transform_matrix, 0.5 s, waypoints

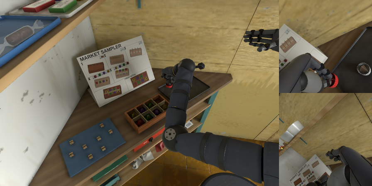R 440 3 418, 51 84 -19, 85 -52 0, 96, tips 15 -12 123, 21 106 124, 4 106 125, -13 107 122, -28 104 102. L 671 180 107, 9 8 -99, -99 11 -8, 0, tips 15 -41 125, 24 -52 126, 7 -52 126, -10 -41 61, -21 -40 56. Camera 125 591 693, 65 -26 -71, -41 -91 -3
right matrix: 0.104 0.851 0.514 0.440 0.161 -0.525 0.836 0.003 0.981 -0.005 -0.192 0.418; gripper: 0.096; thumb: 0.015 -0.012 0.123; index: 0.021 0.106 0.124; middle: 0.004 0.106 0.125; ring: -0.013 0.107 0.122; little: -0.028 0.104 0.102
left matrix: -0.105 -0.990 0.093 0.671 -0.991 0.112 0.076 0.180 -0.085 -0.084 -0.993 0.107; gripper: 0.000; thumb: 0.015 -0.041 0.125; index: 0.024 -0.052 0.126; middle: 0.007 -0.052 0.126; ring: -0.010 -0.041 0.061; little: -0.021 -0.040 0.056

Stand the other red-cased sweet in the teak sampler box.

right matrix: 0.104 0.851 0.515 0.440 0.161 -0.526 0.835 0.003 0.981 -0.004 -0.192 0.418
left matrix: 0.213 -0.973 0.085 0.628 -0.972 -0.202 0.118 0.270 -0.098 -0.108 -0.989 0.093; gripper: 0.001; thumb: 0.015 -0.047 0.123; index: 0.023 -0.049 0.125; middle: 0.007 -0.049 0.125; ring: -0.010 -0.041 0.062
